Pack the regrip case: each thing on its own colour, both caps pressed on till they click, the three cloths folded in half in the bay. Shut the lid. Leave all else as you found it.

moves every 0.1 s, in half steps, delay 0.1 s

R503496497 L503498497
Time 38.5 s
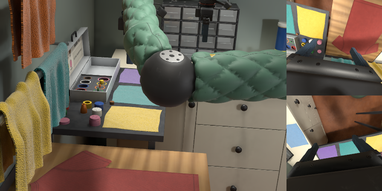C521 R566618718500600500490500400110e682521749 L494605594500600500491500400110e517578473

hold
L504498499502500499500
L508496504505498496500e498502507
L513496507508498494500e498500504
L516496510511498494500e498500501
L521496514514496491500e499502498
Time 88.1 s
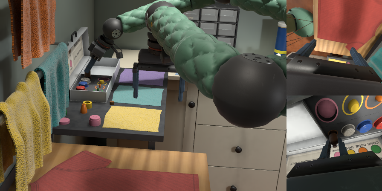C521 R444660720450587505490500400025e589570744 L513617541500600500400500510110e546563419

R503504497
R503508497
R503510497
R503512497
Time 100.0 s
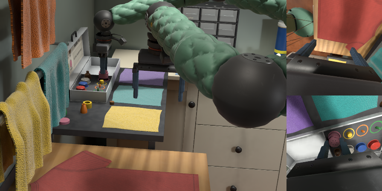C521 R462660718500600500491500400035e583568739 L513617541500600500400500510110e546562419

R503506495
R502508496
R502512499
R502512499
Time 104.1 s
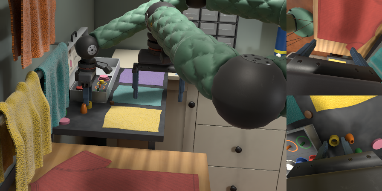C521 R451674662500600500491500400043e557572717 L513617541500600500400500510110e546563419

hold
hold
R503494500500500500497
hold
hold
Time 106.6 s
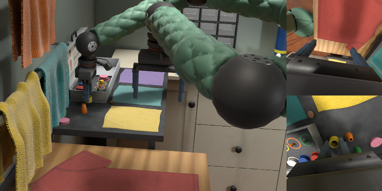C521 R452667662500600500491500400033e559568718 L513617541500600500400500510110e546563419

R505464516
R511470532
R513474541
R513474544e510496510
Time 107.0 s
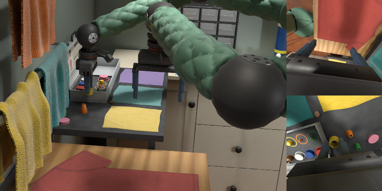C521 R453660667500600500491500400033e562566722 L513617541500600500400500510110e546563419

R517482559e514500514
R522490578e525506524
R525498588e527516527
R522496588e525514524
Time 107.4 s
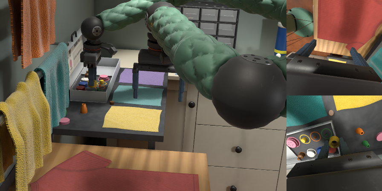C521 R455658678500600500491500400033e568565727 L513617541500600500400500510110e546563419

R524498589e522510521
R524498583
R518498563
R511498542
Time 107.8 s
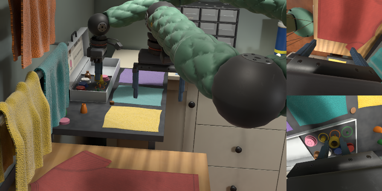C521 R460658696500600500491500400033e576565734 L513617541500600500400500510110e546563419

R509498526
R508500522
R507506515
R505512506
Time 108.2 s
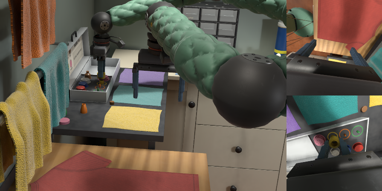C521 R461659704500600500491500400033e579566737 L513617541500600500400500510110e546563419

hold
hold
hold
hold
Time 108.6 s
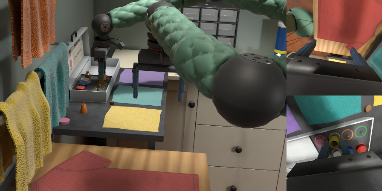C521 R462661705500600500491500400033e580567737 L513617541500600500400500510110e546563419

hold
R502496496
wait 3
R502498496
R502500496
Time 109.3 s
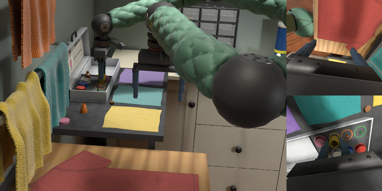C521 R461661704500600500491500400033e579567737 L513617541500600500400500510110e546563419

R502504496
R503508497
R503510497
R502510499e480508485
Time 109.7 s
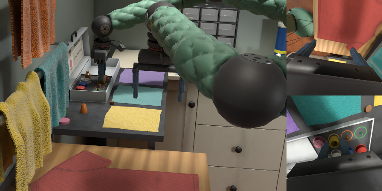C521 R461663704500600500491500400034e579568737 L513617541500600500400500510110e546563419

R502510499
R502510499
hold
R503498497500500500507
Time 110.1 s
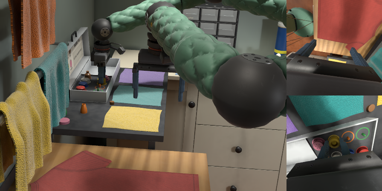C521 R461666704500600500491500400034e578569736 L513617541500600500400500510110e546563419

hold
hold
hold
R500496497
hold
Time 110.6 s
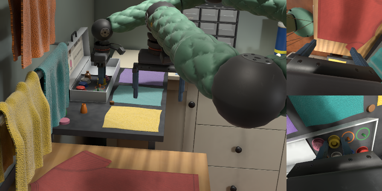C521 R462666704500600500491500400040e578569736 L513617541500600500400500510110e546563419

hold
hold
R503482497
R503468497
R502460499
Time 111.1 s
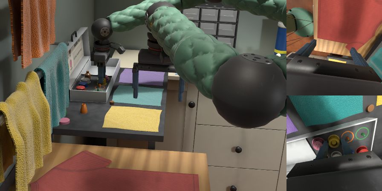C521 R461664704500600500491500400040e578569736 L513617541500600500400500510110e546563419

R501462494500500500497
R496472470e472492479
R489482442
R483492416500500500497
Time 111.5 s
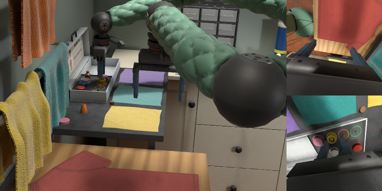C521 R461658700500600500491500400037e579566736 L513617541500600500400500510110e546563419

R479498401e440504451
R479502396e435504445
R479500396e436506444
R479500396e436508441
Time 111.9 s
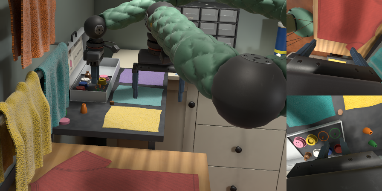C521 R456658680500600500490500400034e570565729 L513617541500600500400500510110e546563419

R479500398
R479502396
R482504401e438514434
R486510419
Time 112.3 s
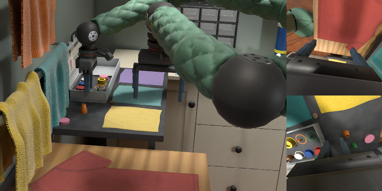C521 R452659659500600500491500400034e560565719 L513617541500600500400500510110e546562419

R491520445
R497528477
R501528494
R503518500
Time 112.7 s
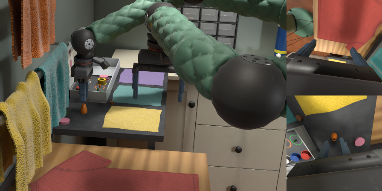C521 R450664649500600500490500400034e554567712 L513617541500600500400500510110e546562419

hold
hold
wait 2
R501496502
R501498504
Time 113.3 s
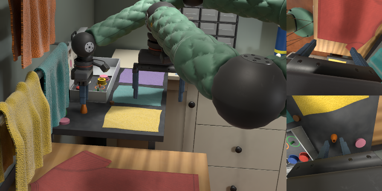C521 R450666649500600500491500400034e553568711 L513617541500600500400500510110e546562419

hold
hold
hold
R503508500
R503520500
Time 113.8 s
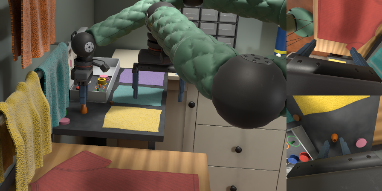C521 R449666649500600499491500400034e553569711 L513617541500600500400500510110e546562419

R503526500
R503526500e484520480
R503526500
R503524500
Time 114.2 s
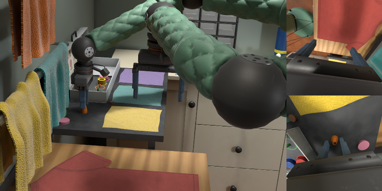C521 R450672650500600499491500400034e553571711 L513617541500600500400500510110e546563419

R503514500
hold
hold
R503496500501500502497
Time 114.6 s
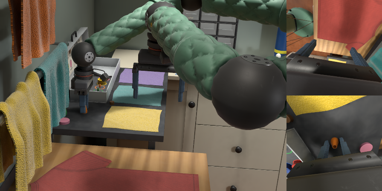C521 R450675649500600499491499400034e552573710 L513617541500600500400500510110e546563419

hold
hold
R503498500500500500497
hold
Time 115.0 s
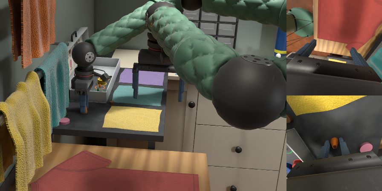C521 R450675649500600500491500400029e552572710 L513617541500600500400500510110e546563419

R501496502500500500497
R501496502
R503496500500500500497
hold
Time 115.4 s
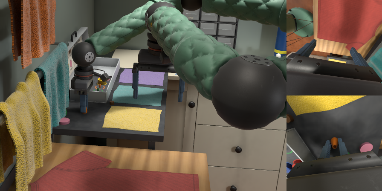C521 R450675650500600500491500400023e552572710 L513617541500600500400500510110e546563419

R503496500500500500497
hold
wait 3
R503482500
R503466500
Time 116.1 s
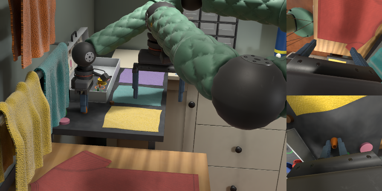C521 R450675650500600500491500400023e552572710 L513617541500600500400500510110e546563419

R501456502
R502458499
R502460499e489492486
R503460503e490488488
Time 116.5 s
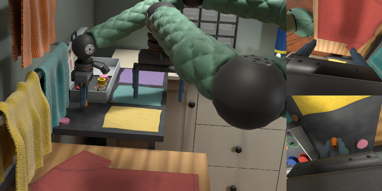C521 R450666650500600500491500400023e553568711 L513617541500600500400500510110e546563419

R507462518
R511470532
R514474543
R514474545
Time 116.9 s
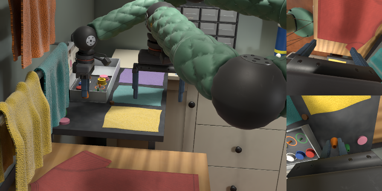C521 R451661654500600500491500400023e556565714 L513617541500600500400500510110e546562419

R519482562e521500522
R524490581
R526496589
R527498594e532514533
